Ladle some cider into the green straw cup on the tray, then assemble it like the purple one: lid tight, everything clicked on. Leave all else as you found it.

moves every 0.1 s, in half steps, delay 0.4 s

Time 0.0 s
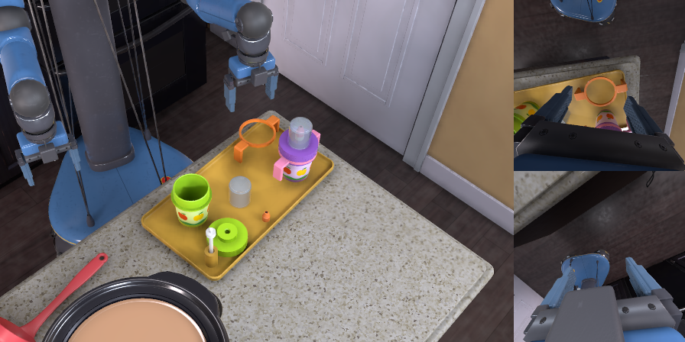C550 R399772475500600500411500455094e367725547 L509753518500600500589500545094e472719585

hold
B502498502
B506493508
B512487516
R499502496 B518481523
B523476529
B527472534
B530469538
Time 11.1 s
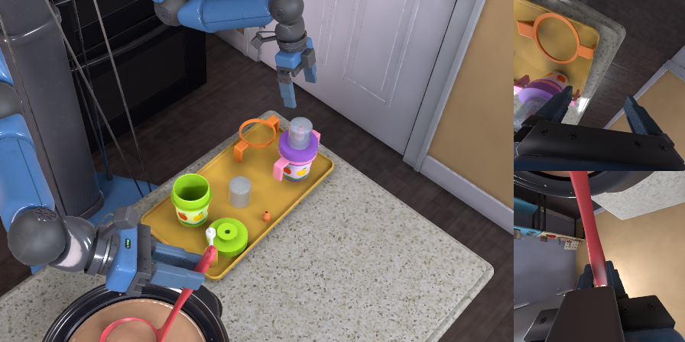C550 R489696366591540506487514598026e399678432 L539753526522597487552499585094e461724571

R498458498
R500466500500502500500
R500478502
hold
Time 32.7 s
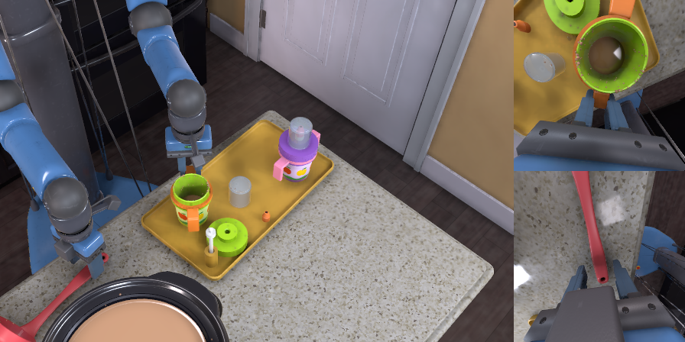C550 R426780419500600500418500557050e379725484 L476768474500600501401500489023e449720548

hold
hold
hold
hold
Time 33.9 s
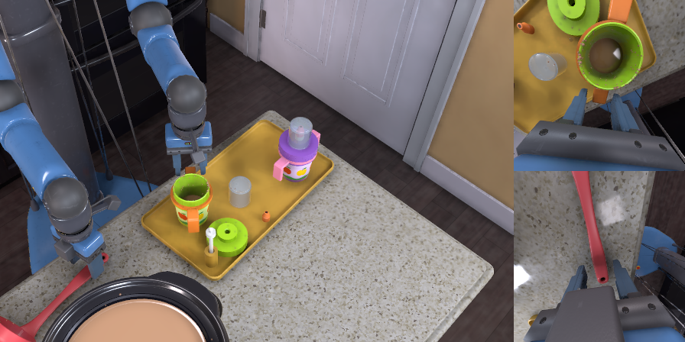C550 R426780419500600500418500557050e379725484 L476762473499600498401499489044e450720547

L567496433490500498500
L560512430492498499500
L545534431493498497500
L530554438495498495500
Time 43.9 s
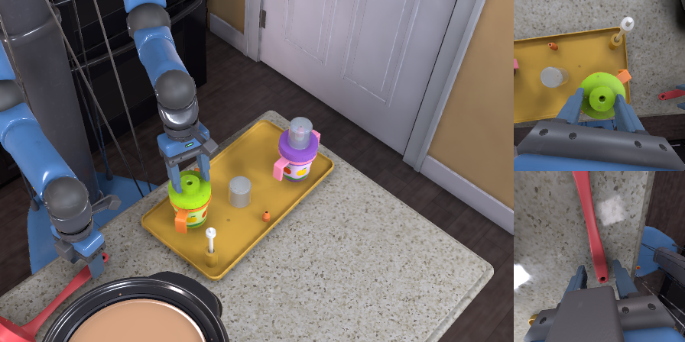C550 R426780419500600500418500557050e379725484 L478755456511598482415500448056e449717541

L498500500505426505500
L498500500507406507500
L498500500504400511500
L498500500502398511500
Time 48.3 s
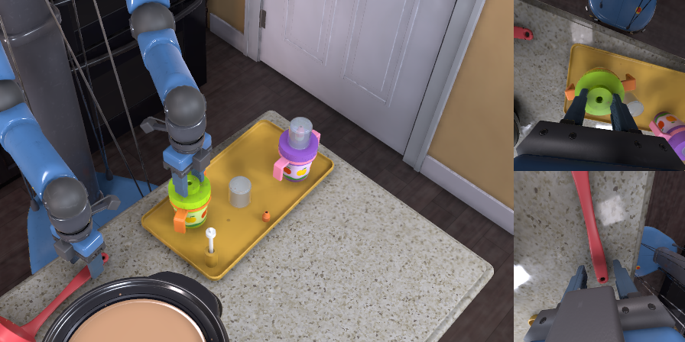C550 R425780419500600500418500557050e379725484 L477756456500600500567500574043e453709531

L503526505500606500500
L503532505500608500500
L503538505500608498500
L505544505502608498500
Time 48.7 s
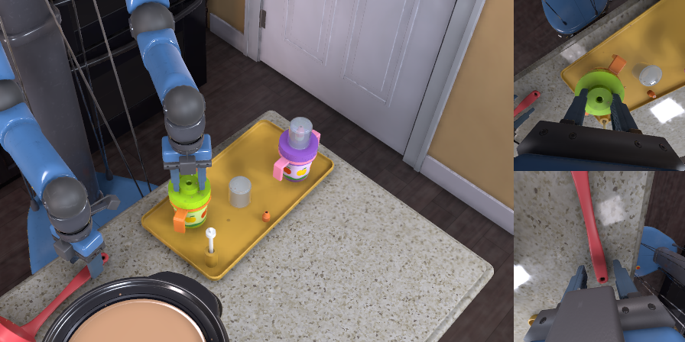C550 R425780419500600500418500557050e379725484 L477756456500600499600500501043e453710531

L505550505502606498500
L505552505502600498500
L505556505502592498500
L505556505504580501500
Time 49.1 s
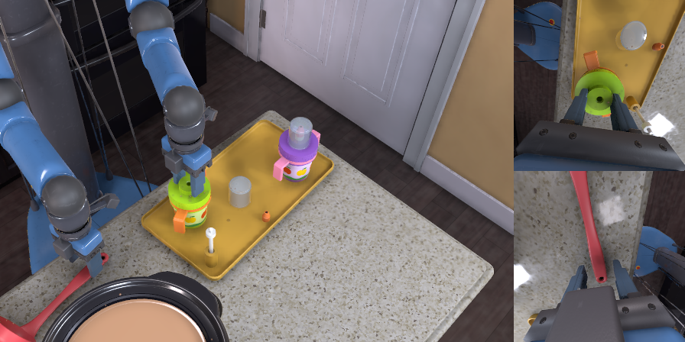C550 R425779420500600500418500557050e379724484 L476756456500600499569499428043e453709531

L506554503504570501500
L506550503504564501500
L506550503504562501500
L506550503504550501500
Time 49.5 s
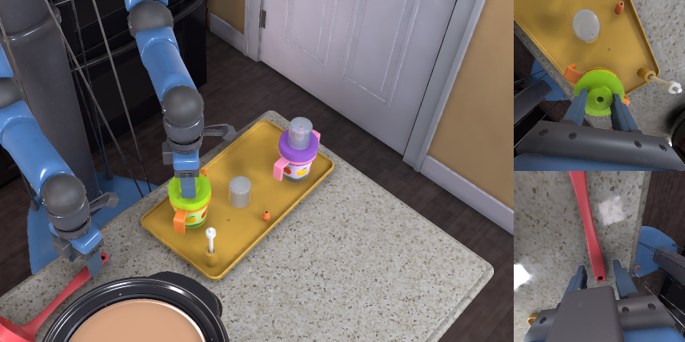C550 R425779420500600500418501557050e379724484 L476757456501600498493498400043e453709531

L506550503502536500500
L504550501502524502500
hold
L504550503
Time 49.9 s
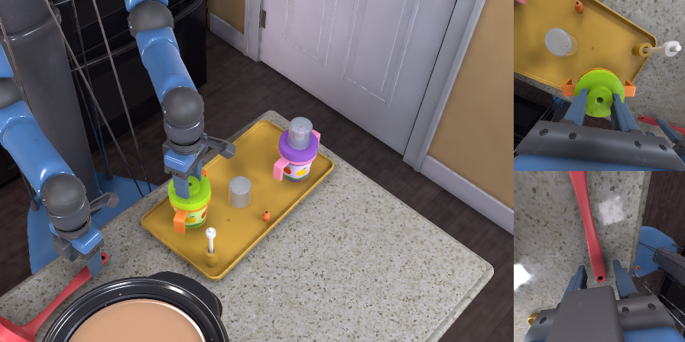C550 R425779420500600500418501557050e379725484 L476758456501600499449499414043e453709531

hold
hold
hold
L502536502502502502500
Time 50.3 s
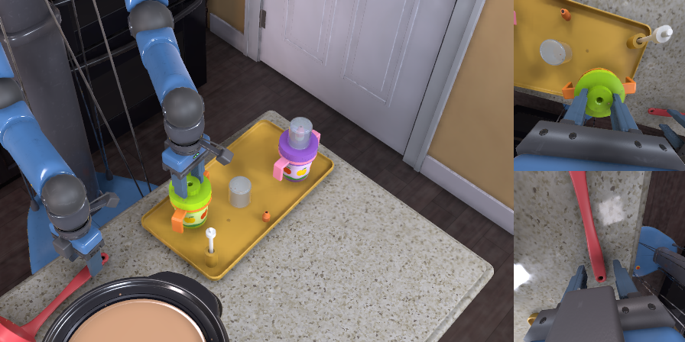C550 R425779420500600500418501557050e379725484 L477758456501600499440500420043e453709531

L502522502502500502500
L502508500502498502500
L502496502502496502516
L502494502
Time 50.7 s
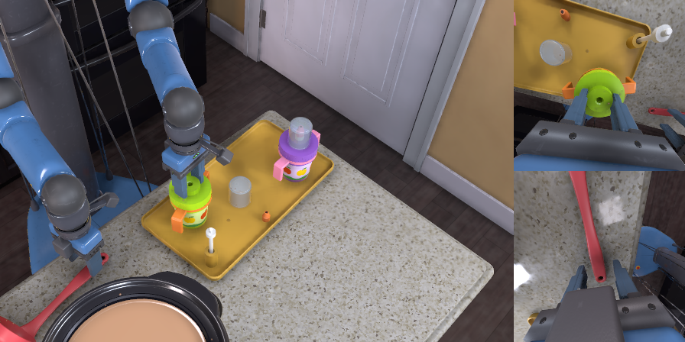C550 R425779420500600500418501557050e379725484 L477758456501600499440500420043e453709531

L500494502500498500500
hold
hold
hold
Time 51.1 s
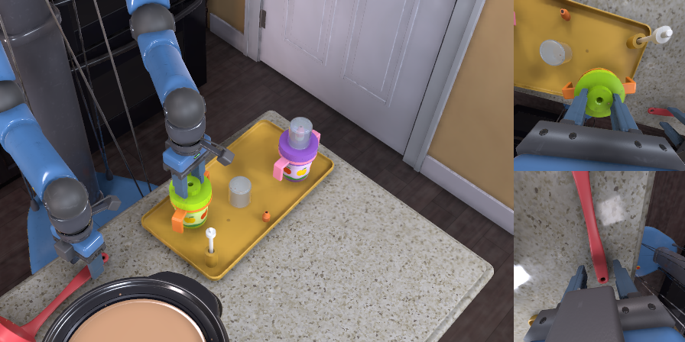C550 R426780419500600500418500557050e379725484 L477757456500600500441500419043e453710532

hold
hold
hold
L500492500
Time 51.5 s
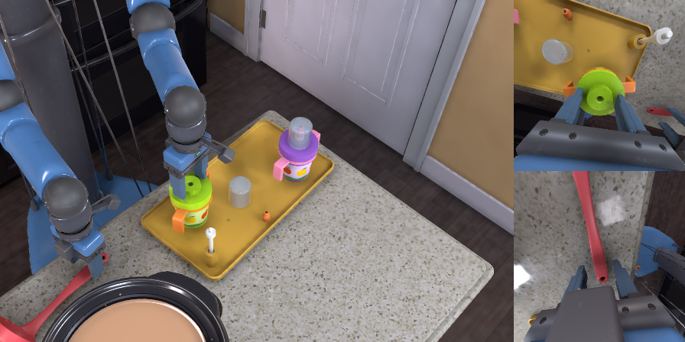C550 R426779419500600500418500557050e379725484 L477756456500600500441500419059e453710532

L503484494498500498500
L513476474496502491500
L521474451490506486482
L531478431486508479500
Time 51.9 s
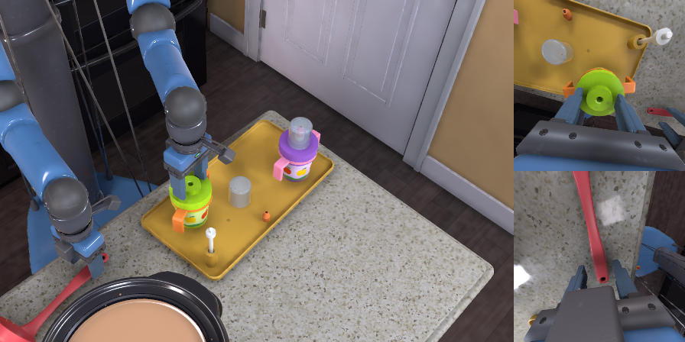C550 R426780419500600500418500557050e379725484 L477757456500600500441500419059e453710532

L538484416480510474500
L539486410475510471500
L536488415473510471500
L526490436478510476500
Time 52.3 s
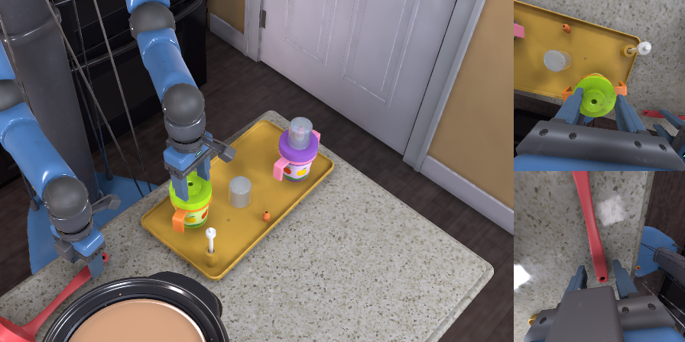C550 R426780419500600500418500557050e379725484 L481751448508600494439500421059e453705526

L516494460485506485500
L508498481491502492500
hold
hold
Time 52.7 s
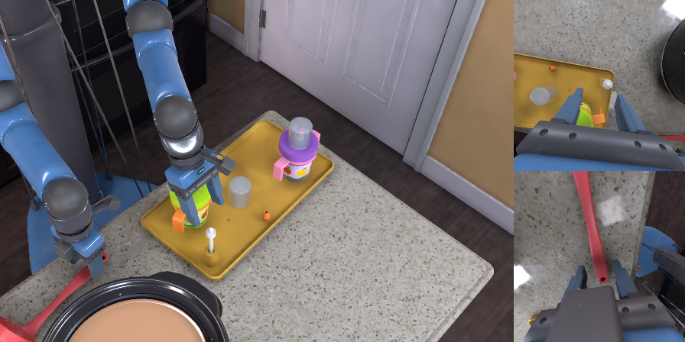C550 R426780419500600500418500557050e379725484 L488749431525594478434500425059e453701521

hold
hold
hold
L500508502
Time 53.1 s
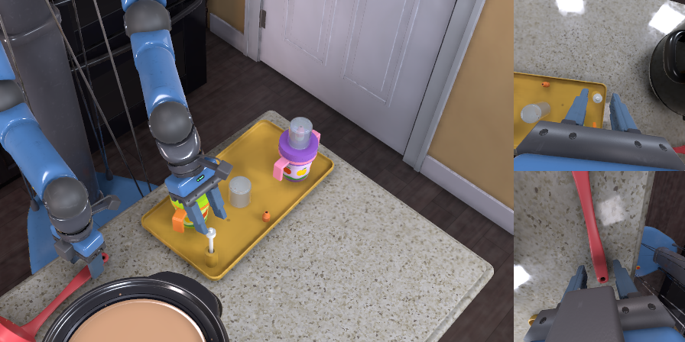C550 R426780419500600500418500557050e379725484 L490748426531591471432500427041e452700520

L500518502
L500528502
L500530500
L500524500
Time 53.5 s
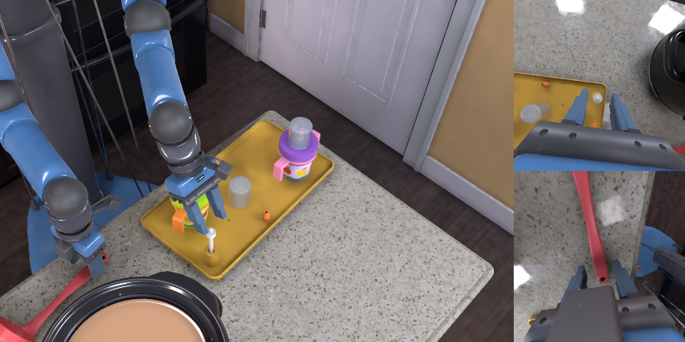C550 R426780419500600500418500557050e379725484 L490748426531590471432500427041e452700520

L500516500
L500508502
hold
L500500500500502500460
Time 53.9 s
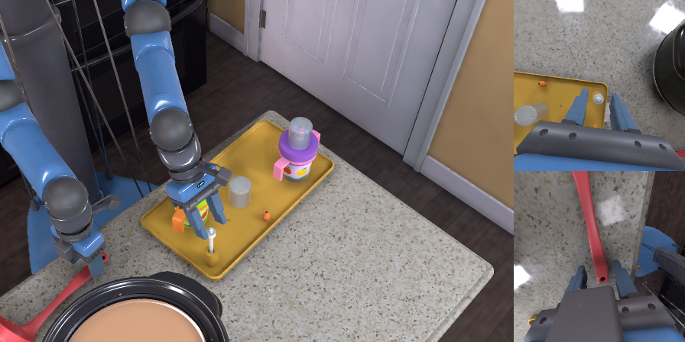C550 R426780419500600500418500557050e379725484 L490754426531591471432500427041e452700520

L500500500
hold
hold
hold
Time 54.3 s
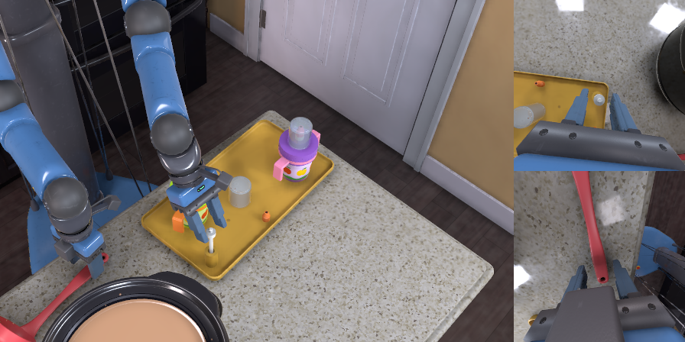C550 R426780419500600500418500557050e379725484 L490756426531590471432500427041e452700521

hold
hold
hold
hold
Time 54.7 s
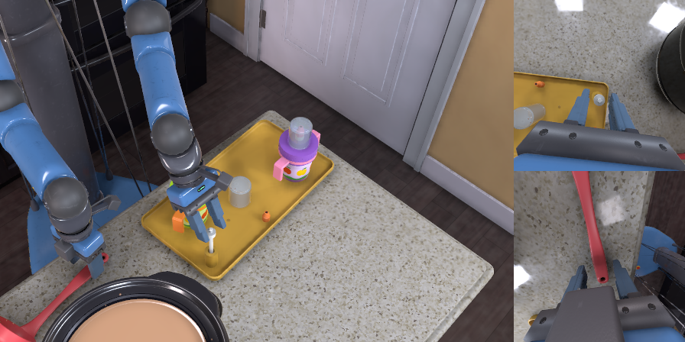C550 R426780419500600500418500557050e379725484 L490756426531591471431500427029e452700521

hold
L500490500
L500478500
L500460502
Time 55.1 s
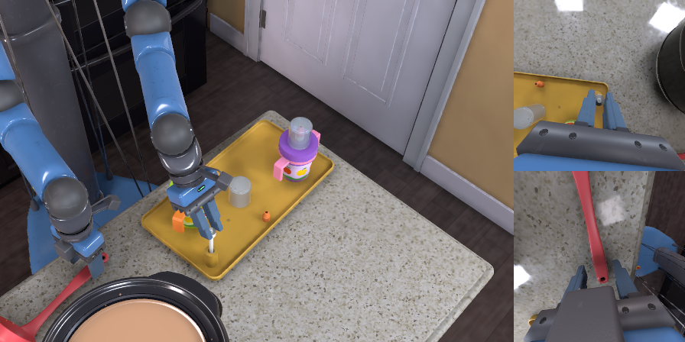C550 R426780419500600500418500557050e379725484 L490756426531591471431500427019e452700521

L499446504
L494436513
L489432526
L482430541500498500500
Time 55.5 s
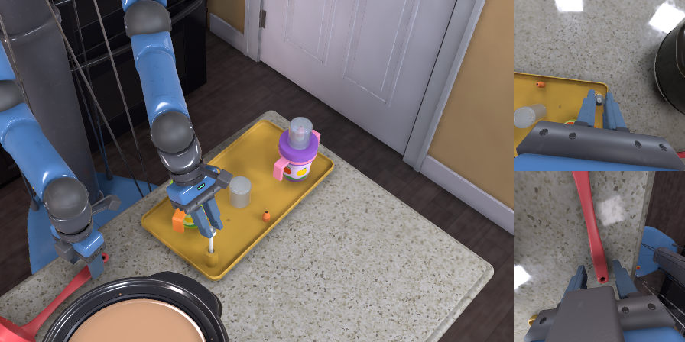C550 R426780419500600500418500557050e379725484 L490754426531591471431500427019e452700521

L476430552
L472436564500500500500
L471444570
L468462571
